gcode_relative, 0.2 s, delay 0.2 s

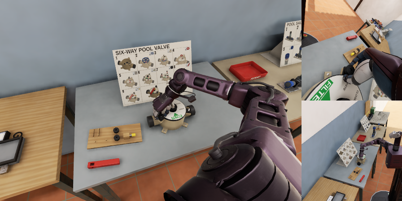R 392 -323 922, 0 0 -100, 17 99 0, 17, tips 14 19 104, 13 60 105, 5 37 63, -8 34 55, -18 33 50. Base. Camera 113 -52 1462, 53 -40 -75, -61 -79 0

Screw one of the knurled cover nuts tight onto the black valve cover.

G91 G1 X0.6 Y-0.5 Z-0.2 A0.0 B0.1 C-10.5 S17.8
